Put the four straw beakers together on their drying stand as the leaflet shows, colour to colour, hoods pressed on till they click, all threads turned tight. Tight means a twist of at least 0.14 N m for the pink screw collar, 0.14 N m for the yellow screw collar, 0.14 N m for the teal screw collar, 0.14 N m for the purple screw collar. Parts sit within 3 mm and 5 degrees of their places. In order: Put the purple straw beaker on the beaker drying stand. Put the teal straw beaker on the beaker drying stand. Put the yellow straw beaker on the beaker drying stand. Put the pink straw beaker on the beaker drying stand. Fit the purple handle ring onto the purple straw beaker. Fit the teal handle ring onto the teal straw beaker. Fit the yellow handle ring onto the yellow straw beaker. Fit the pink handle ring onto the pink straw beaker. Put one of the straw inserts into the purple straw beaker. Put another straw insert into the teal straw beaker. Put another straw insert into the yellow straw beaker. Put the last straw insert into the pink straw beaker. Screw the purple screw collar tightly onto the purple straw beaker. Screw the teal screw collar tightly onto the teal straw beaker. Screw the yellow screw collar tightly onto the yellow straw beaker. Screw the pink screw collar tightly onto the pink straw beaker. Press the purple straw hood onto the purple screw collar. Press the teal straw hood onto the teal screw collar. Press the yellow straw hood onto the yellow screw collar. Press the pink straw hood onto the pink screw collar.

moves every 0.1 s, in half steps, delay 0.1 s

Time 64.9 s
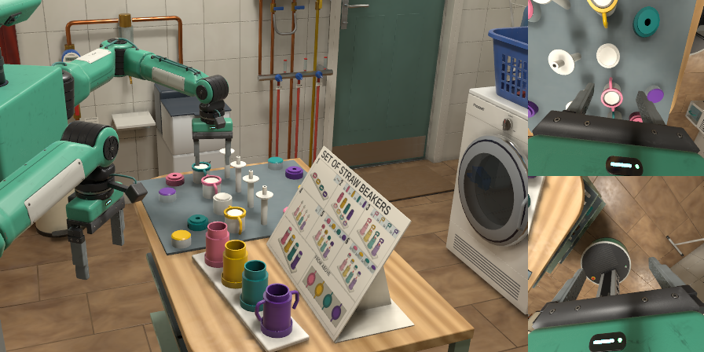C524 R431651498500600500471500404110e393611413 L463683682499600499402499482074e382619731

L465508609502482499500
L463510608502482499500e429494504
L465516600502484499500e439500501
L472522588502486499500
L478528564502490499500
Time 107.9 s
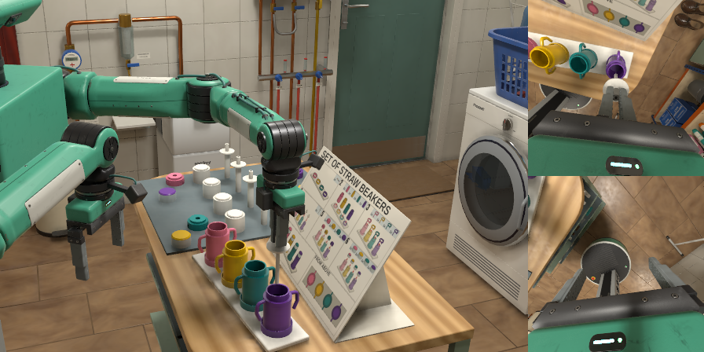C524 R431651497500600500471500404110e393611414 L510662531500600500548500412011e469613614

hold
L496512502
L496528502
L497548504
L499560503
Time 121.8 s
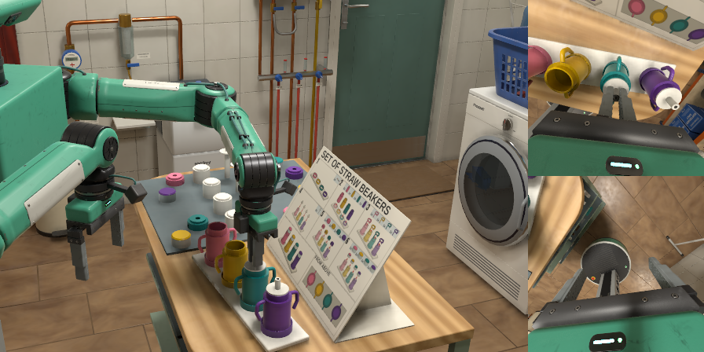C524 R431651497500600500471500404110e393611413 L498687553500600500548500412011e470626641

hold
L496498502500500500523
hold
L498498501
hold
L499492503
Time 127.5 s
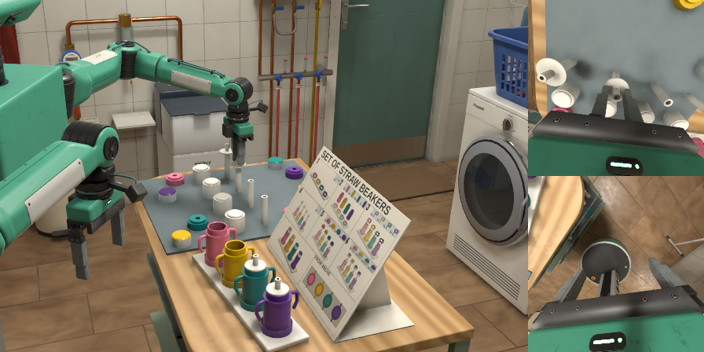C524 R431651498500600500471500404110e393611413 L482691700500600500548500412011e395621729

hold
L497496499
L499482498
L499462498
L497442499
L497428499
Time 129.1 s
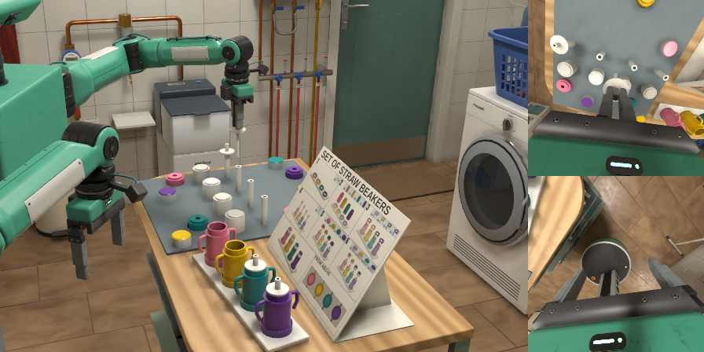C524 R431651497500600500471500404110e393611413 L483657682500600500548500412011e402617727

L502494385e570492470
L501496386e575488462
L500496385e576490460
L501496386e578492454
L502498385
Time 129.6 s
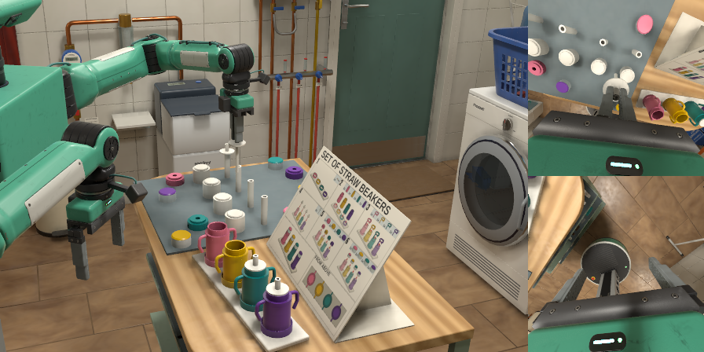C524 R431651497500600500471500404110e393611414 L484656652500600500548500412011e420615719

L502498388
L501498386
L501498386e578490429
L502496388e575490424
L503496387e572490418
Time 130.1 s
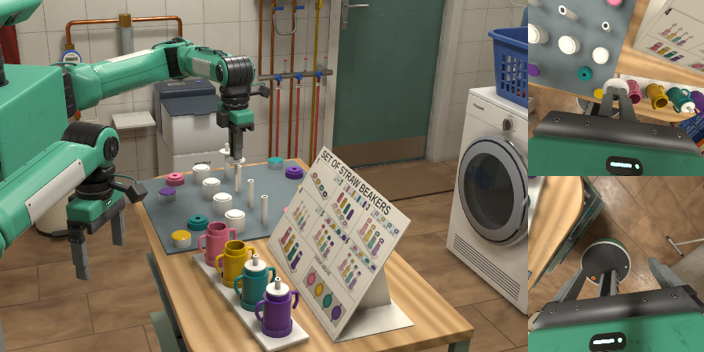C524 R431651497500600500471500404110e393611413 L485656619500600500548500412011e444612700

L502498385e570492410
L501498386e563490410
L500500389
L502504393
L501512404
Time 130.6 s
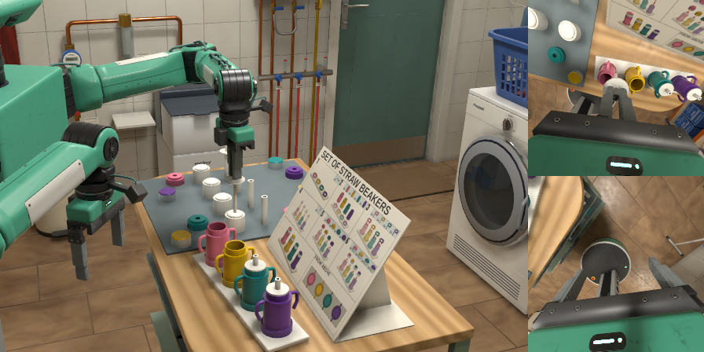C524 R431651497500600500471500404110e393611413 L485656593500600500548500412011e457610681

L501520420
L500524448
L498522476
L498514496
hold
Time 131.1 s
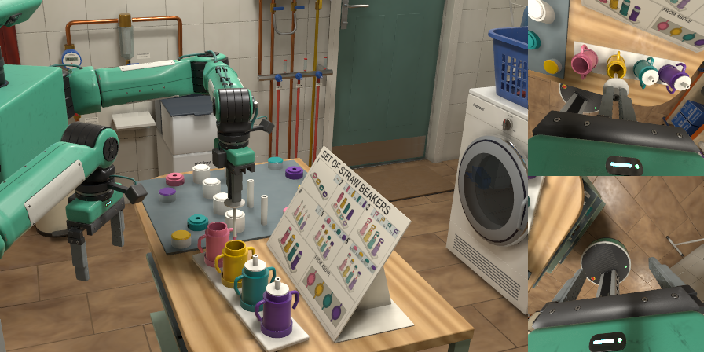C524 R431651497500600500471500404110e393611413 L486661574500600500548500412011e465613665

hold
L498498501
hold
hold
hold
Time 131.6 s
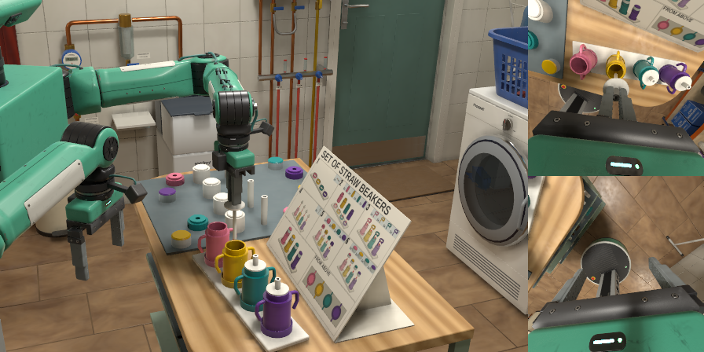C524 R431651497500600500471500404110e392611413 L486662574500600500548500412011e465613665

L498498505
hold
hold
hold
L498510501
L498522501
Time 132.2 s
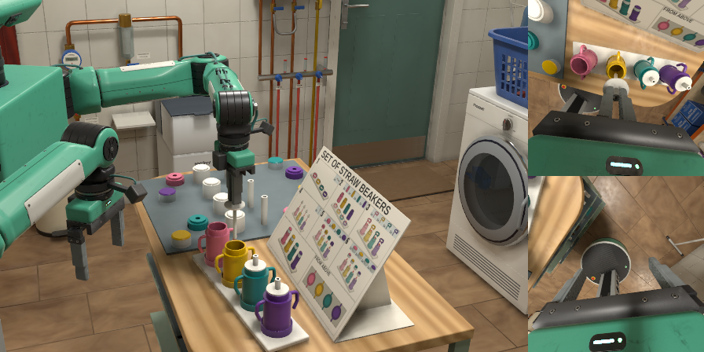C524 R431651497500600500471500404110e392611413 L486662575501600500548500412011e465613665

L498538501e501516502
L498548501e500520500
L497556504
L499556503
L501548502
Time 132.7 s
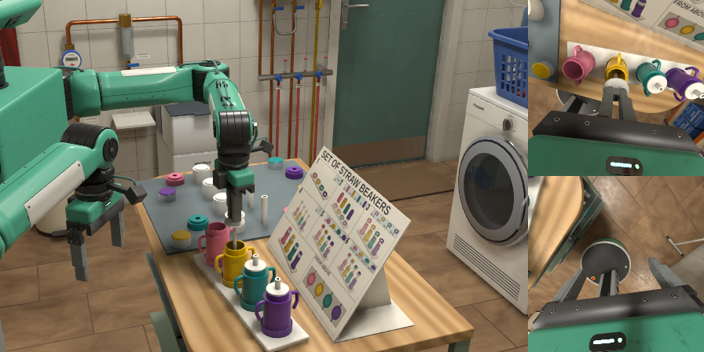C524 R431651497500600500471500404110e393612414 L486675575500600500548500412011e465619666

L498550501
L496540502
L496530502
L498518501
L498516501
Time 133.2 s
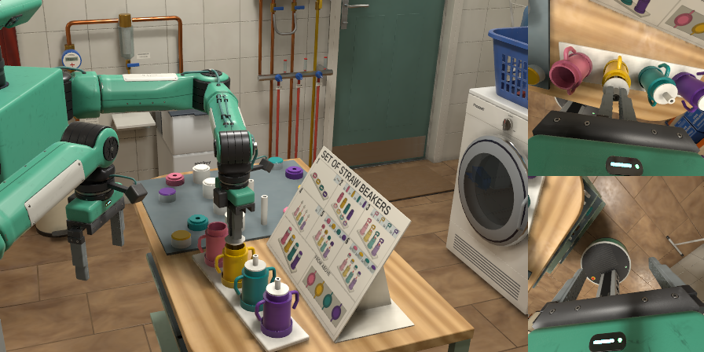C524 R431651497500600500471500404110e393612414 L486684575500600500548500412011e465624665

L499514503
L499512503
L499506503
hold
hold
L498500501500500500523
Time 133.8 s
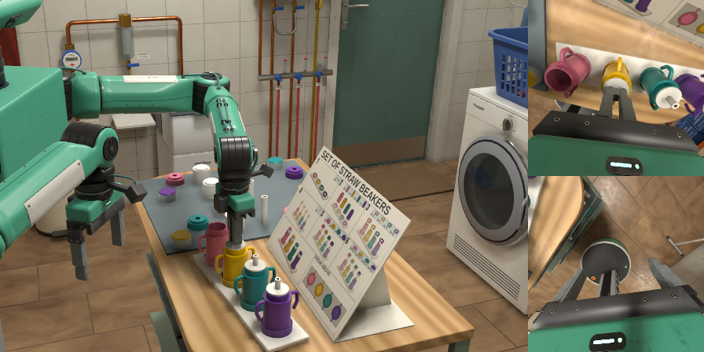C524 R431651497501600500471500404110e393612413 L486687575500600500548500412011e465626665

hold
hold
hold
L496490502
L497474504
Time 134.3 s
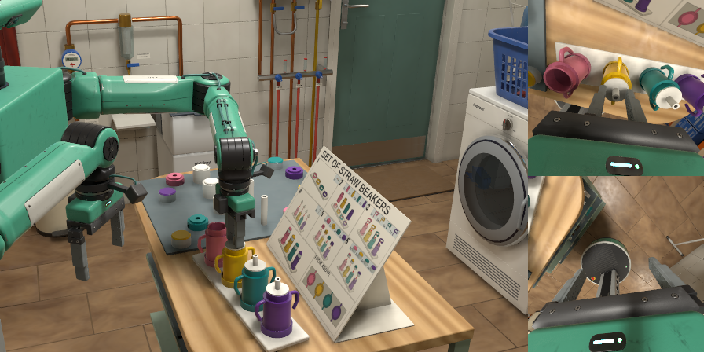C524 R431651497500600500471500404110e393612414 L486687575500600500548500412034e465626665

L498454513
L496438527
L492434552
L491442582
L488458601e458478583
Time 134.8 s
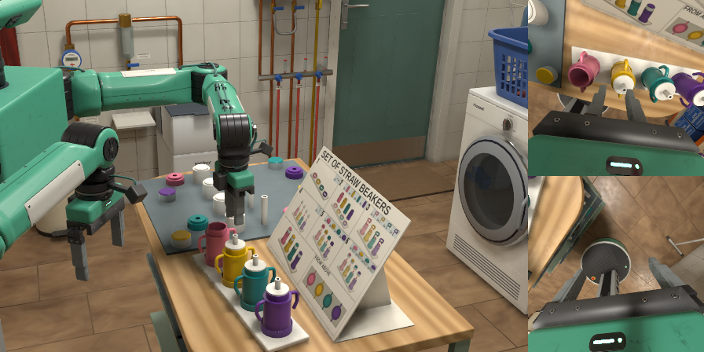C524 R431651497500600500471500404110e393612413 L485673584501600500548500412034e461620675

L488470609e451484587
L486478610501498502500e443490589
L487486611e438496588
L487492611
L489492610500498500500
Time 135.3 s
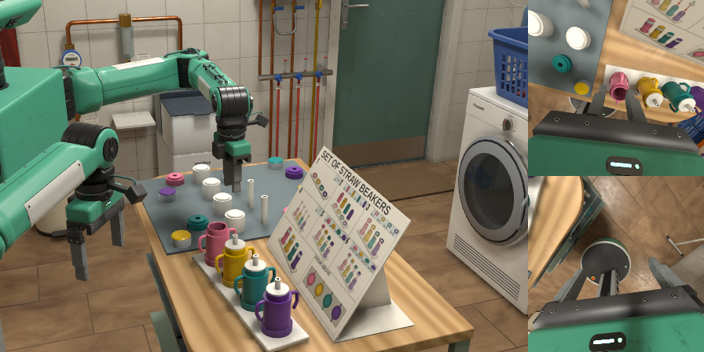C524 R431651497501600500471500404110e393612413 L483668613500600500549500413034e445617698

L487500611
L487500611
L487502611500498500500
L489502612e418498555
L489504612
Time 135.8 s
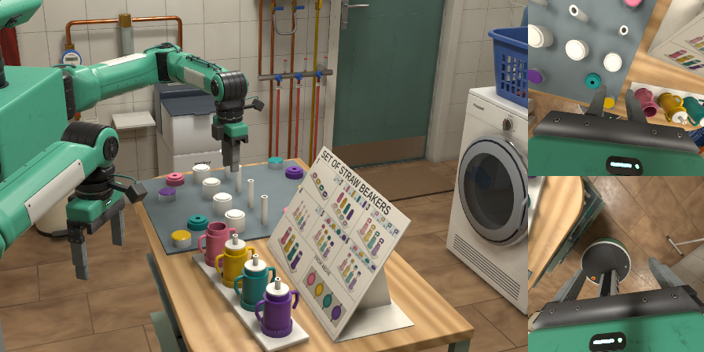C524 R431651497500600500471500404110e393612413 L480669642500600499550499413034e424619717

L488502609503498501500
L487504611
L488504609500498500500
L487504611500498500500
L486502610
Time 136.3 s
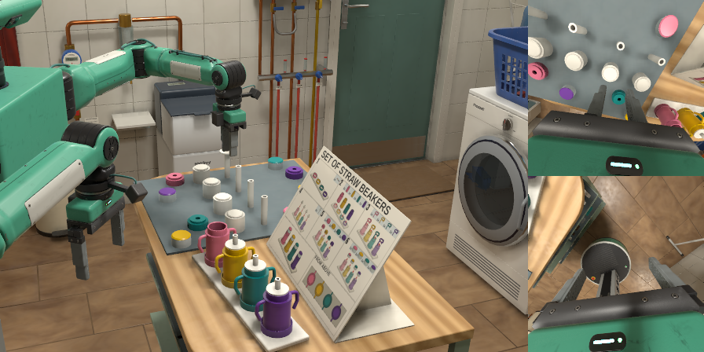C524 R431651497500600500471500404110e393612414 L477670668500600499551500414034e407619725

L489502610502498499500
L489504610
L488504609500498500500
L488504609500498500500
L488504609502498499500
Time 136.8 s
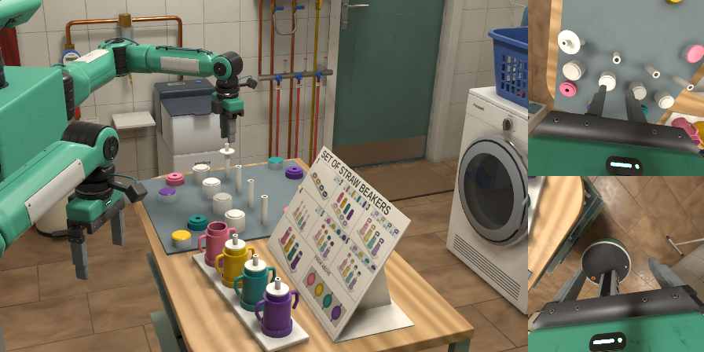C524 R431651498500600500471500404110e393612414 L475671700500600499553499415034e386620731

L487508607502498499500
L487512600
L492520586
L494526560
L494526535
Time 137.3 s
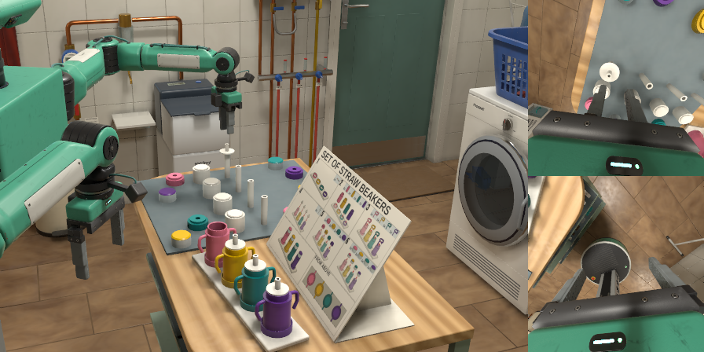C524 R431651498500600500471500404110e393612414 L472676724500600499553500415034e379619732

L496518514
hold
hold
hold
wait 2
L497496495
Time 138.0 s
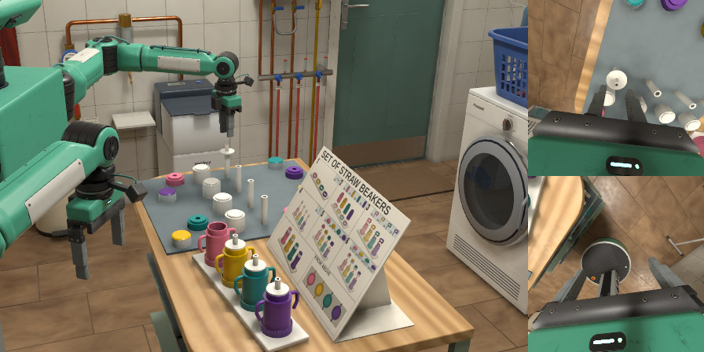C524 R431651498500600500471500404110e393612414 L472679726500600500553500415034e379619732

hold
hold
hold
L499506498
L499518498
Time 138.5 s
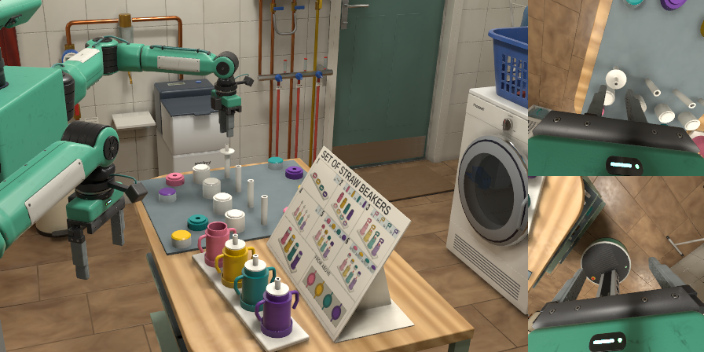C524 R431651498500600500471500404110e393612414 L472679725500600500553500415034e379619732

L499532498
L500540500
L497538499
L497532499
L497524499
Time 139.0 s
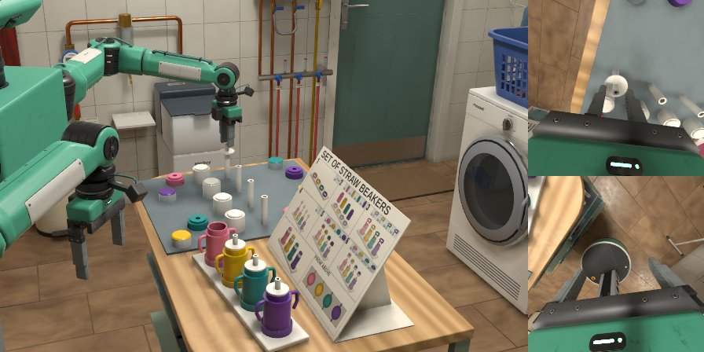C524 R431651498500600500471500404110e393612414 L472688725500600500553500415034e380620732

L499516498
L499506498
hold
hold
hold
L497496499500500500466
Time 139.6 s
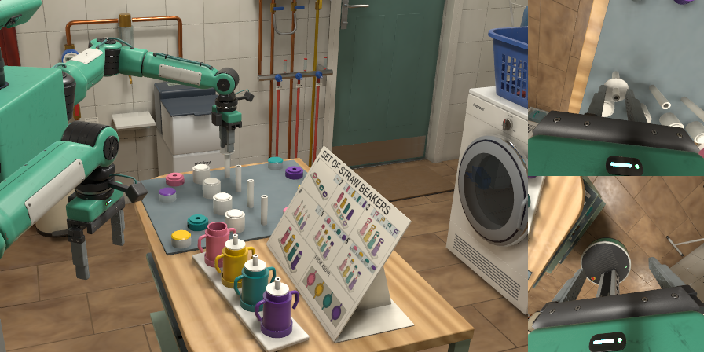C524 R431651498500600500471500404110e393612414 L472691725500600500553500415034e380620732

hold
L499498498
hold
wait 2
L497488499
L497472499
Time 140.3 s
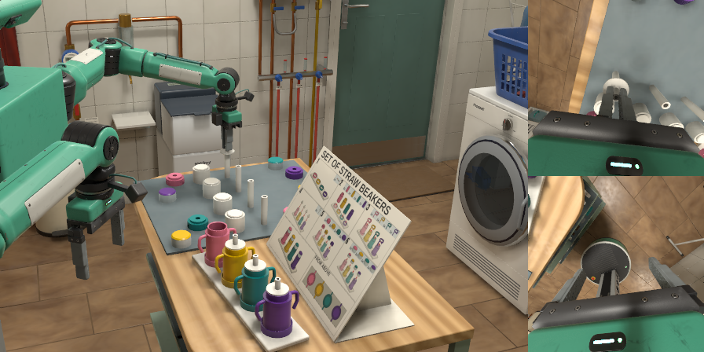C524 R431651498500600500471500404110e393612414 L472691725500600500553500415011e380620732

L497452499
L497434499
L497424499
L496420497
L497422495
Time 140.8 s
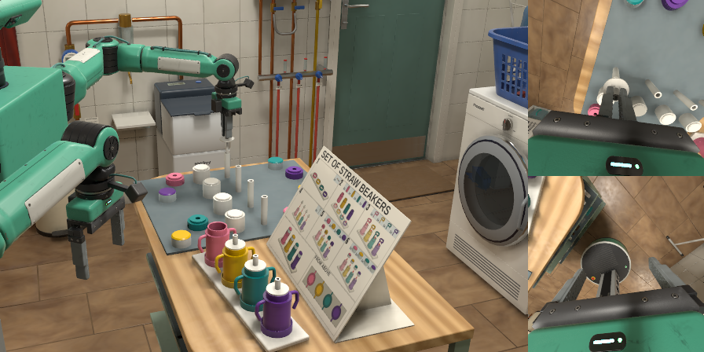C524 R431651498500600500471500404110e393612414 L472676725500600500553500415011e379619732

L498426492
L499434473
L498442442
L499456412
L500468394
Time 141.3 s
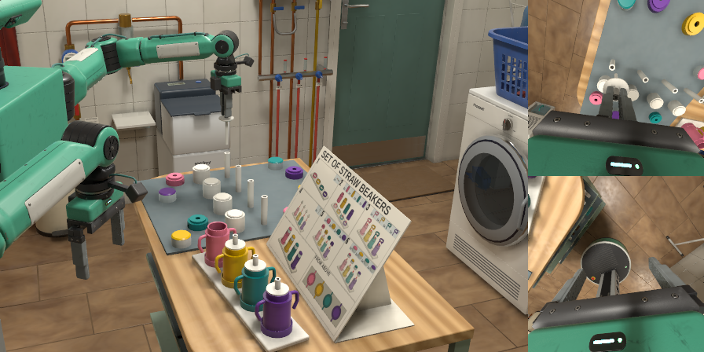C524 R431651498500600500471500404110e393612414 L472660717500600500553500415011e382619731

L500480385500502500500
L499490383e544498493
Re498496501 L501494382498502501500e550494492
L501496382498502501500e556494486
L501496382e561496483
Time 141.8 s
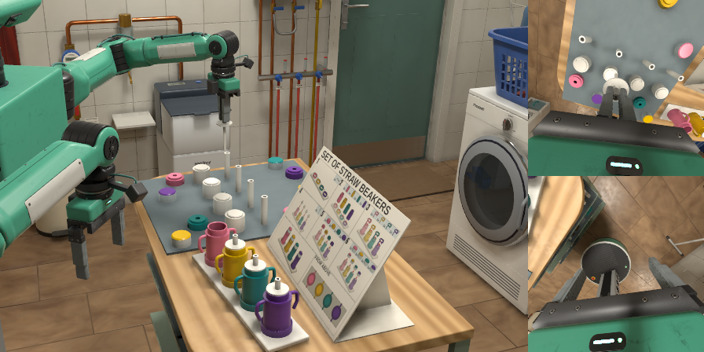C524 R431651498500600500471500404110e393611414 L473656691500600500553500415011e390618730

L500498385500502500500e568496482
L500498385500504500500e574494477
L499498383e580492471
L499498383e585488464
L500496385498502501500
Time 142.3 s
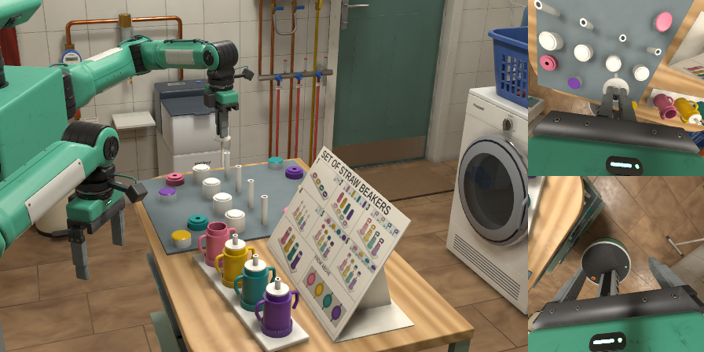C524 R431651497500600500471500404110e393611414 L473656657500600501551501414011e412616723

L500498385
L500498385499502498500
L501498384499502498500
L501496382e592488426
L500498385498502501500e586484423
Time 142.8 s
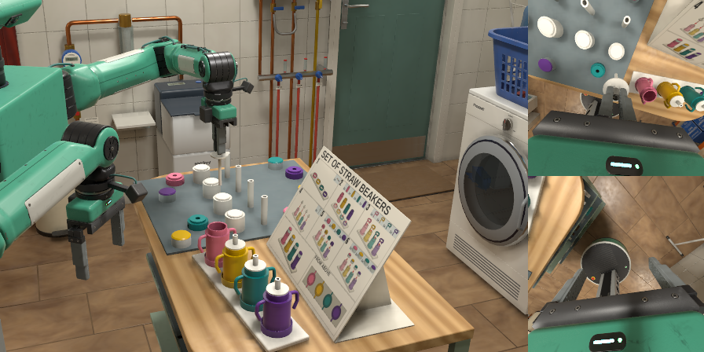C524 R431651497500600500471500404110e393611414 L474656630500600501549500413011e431615712

L500500385
L500508394
L498518408499502498500
L499522430
L499524460
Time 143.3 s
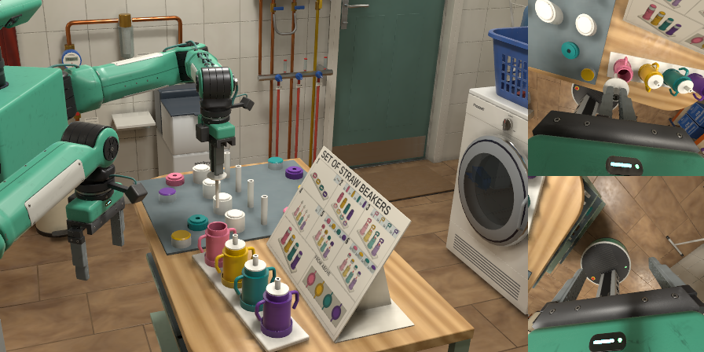C524 R431651497500600500471500404110e393611414 L474658600500600501548500412011e453613688

L499520485
hold
hold
hold
hold
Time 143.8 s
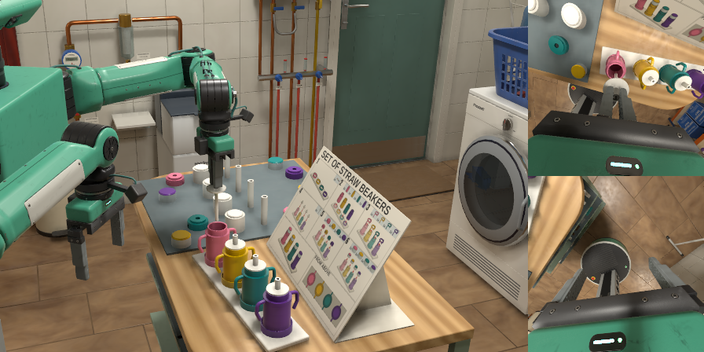C524 R431651497501600500471500404110e393611414 L474662596500600500548500412011e454615687

hold
hold
L498500505
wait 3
L498512501
L498530501
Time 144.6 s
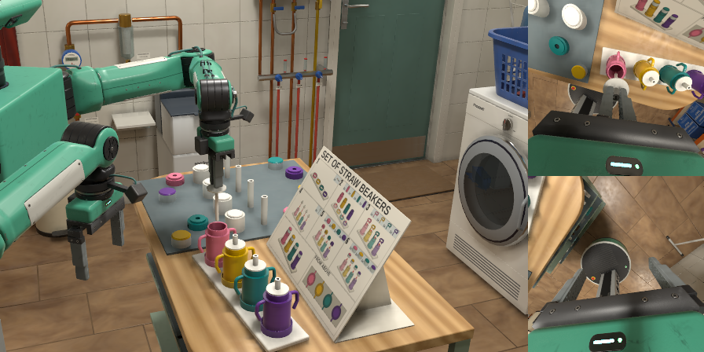C524 R431651497500600500471500404110e393612413 L474662597500600500548500412011e454615687

L496548502e500518500
L496558502
L498564501
L498564501
L498556501
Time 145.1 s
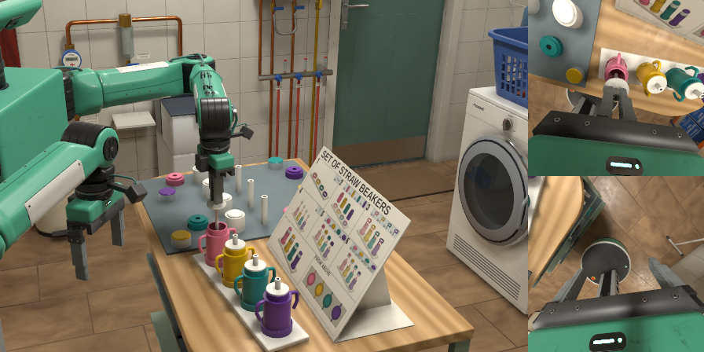C524 R431651497500600500471500404110e393612414 L474674597500600500548500412011e454620687

L498542501
L498530501
L496522502
L498516501
L498514501
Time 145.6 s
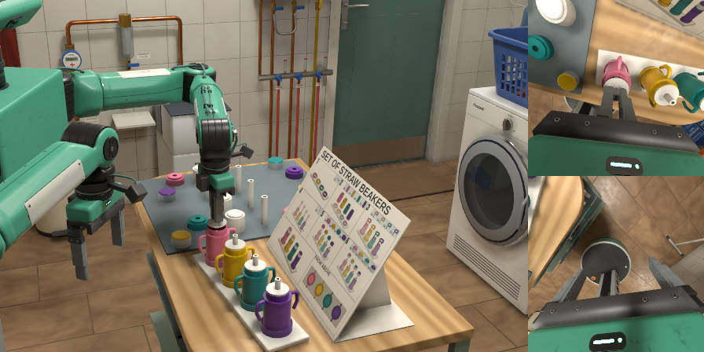C524 R431651497500600500471500404110e393612414 L474686597500600500548500412011e454627687

hold
L498502501
hold
hold
L498498501
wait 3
L498498501500500500540
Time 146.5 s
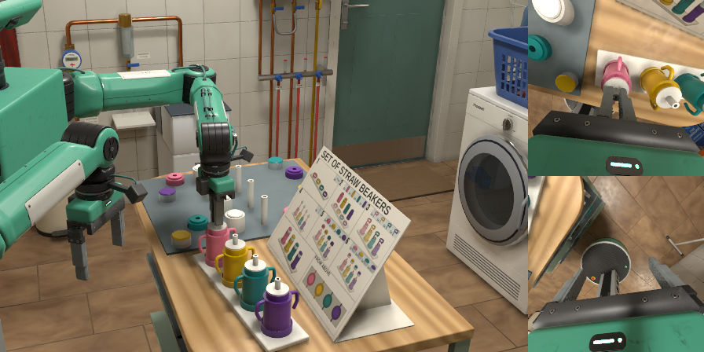C524 R431651497500600500471500404110e393612414 L474687597500600500548500412011e454627687

L498498501500500500540
L498498501500500500540
L498500501500500500533
hold
hold
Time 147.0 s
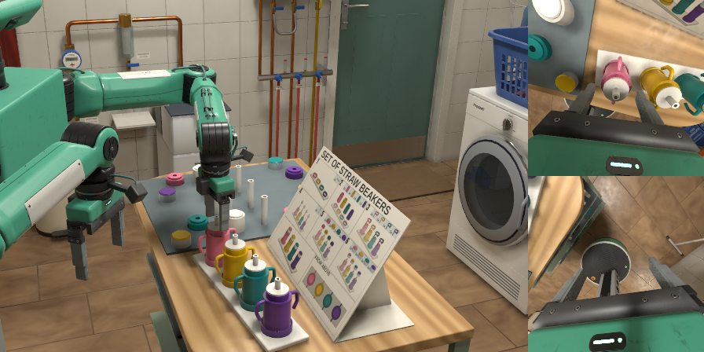C524 R431651497500600500471500404110e393612414 L474687597500600500548500412076e454627687

L499494503
L499482507500498500500
L504474520500494500500
L513472545500486500500
L524480571500478500500
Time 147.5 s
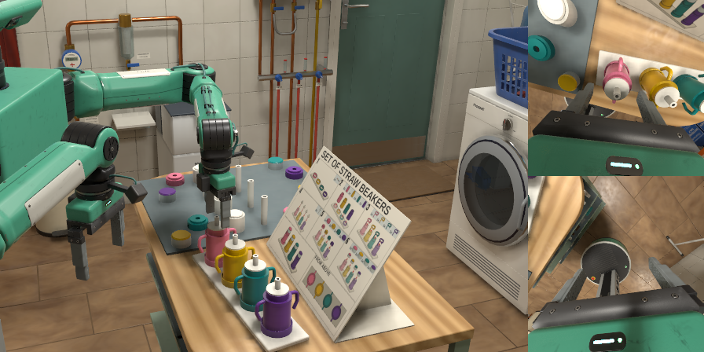C524 R431651497500600500471500404110e393612414 L475684598500600500549500413076e453626689

L533490591500472500500
L537500603500466500500
L538506605500462500500e445496559
L538510605500458500500e448498551
L538510602500454500500e448498548
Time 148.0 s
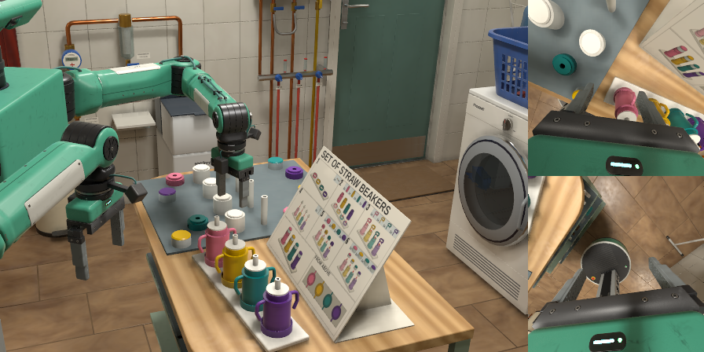C524 R431651497500600500471500404110e393612414 L484683623500600500573500431076e438624706

L537510603500450500500
L537508603500448500500
L538508602500444500500
L538510602502440499500
L536510601502438499500
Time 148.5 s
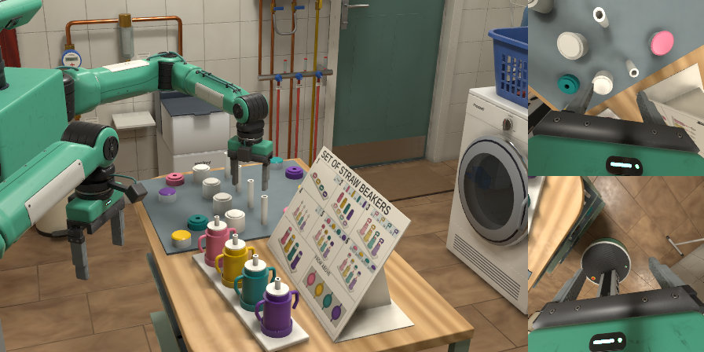C524 R431651497500600500471500404110e393612414 L495686650499600500596501472076e427625715

L537508603499436498500e478498514
L536508601499438498500e482494512
L538510600500438500500
L538510602502438499500
L538508600502442499500
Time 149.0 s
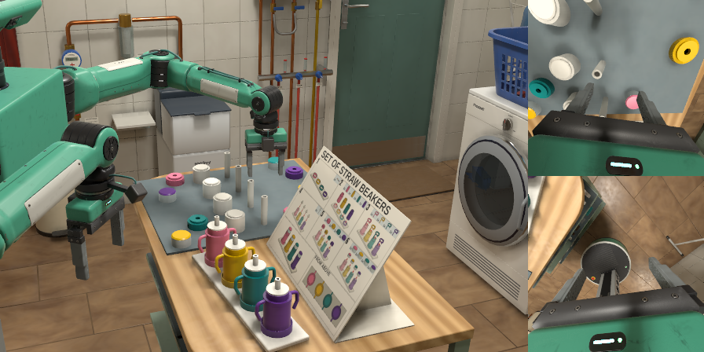C524 R431651497500600500471500404110e393612414 L505689677499600499596501529076e421625718

L537508603500444500500
L536508601500448500500
L538508600502452499500e515498490
L538508597502458499500
L539510599502462499500
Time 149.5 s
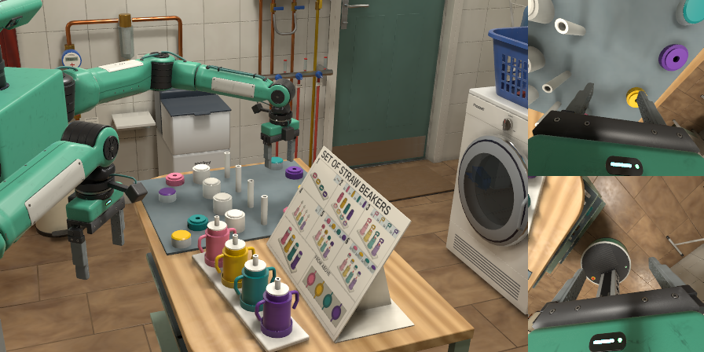C524 R431651498501600500471500404110e393612414 L514692701499600500575501567076e423626717

L538514600500464500500
L534518593501468497500
L529524580502474499500
L522528558502482499500
L514528531502490499500
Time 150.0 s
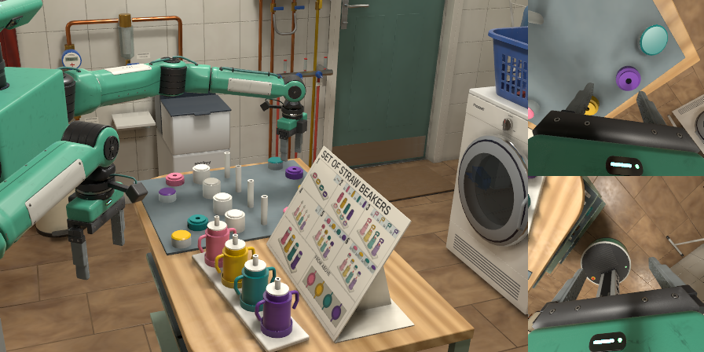C524 R431651498501600500471500404110e393612414 L524697727499600499549501587076e434630709

L505520513502496499500
L499510503
hold
hold
hold
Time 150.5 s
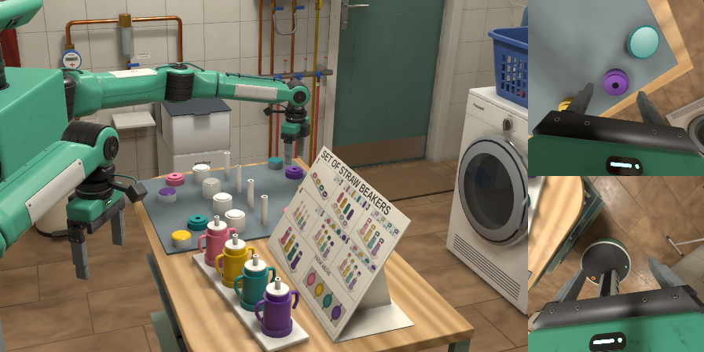C524 R431651498500600500471500404110e393612414 L525701730500600500546500589076e436631707

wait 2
L498496496
hold
L498496496
L498496496
hold
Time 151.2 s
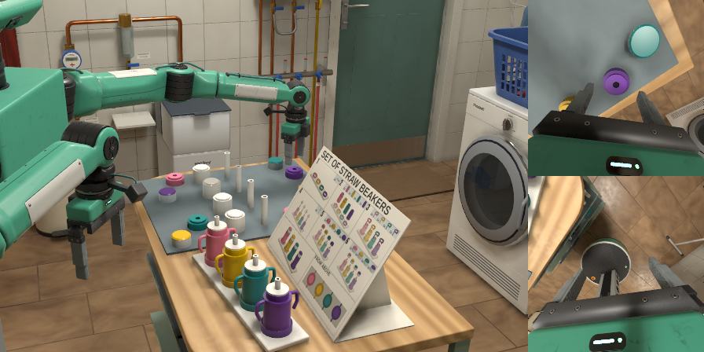C524 R431651498500600500471500404110e393612414 L525701730500600500546500589076e436631707

hold
L497504499
L497514499
L499530498
L499540498
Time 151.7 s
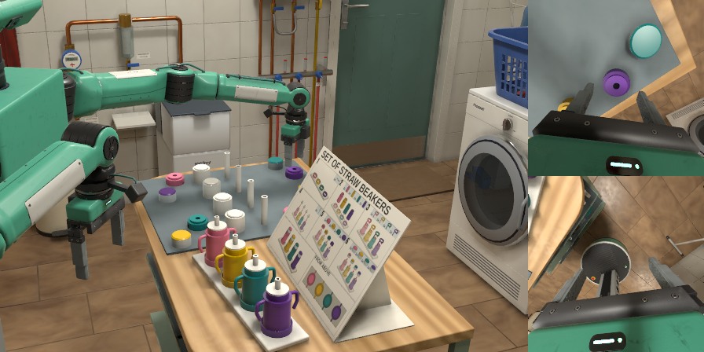C524 R431651498500600500471500404110e393612414 L526704730500600500546500589076e437633706

L499542498
L497534499
L497526499
L497516499
L497508499
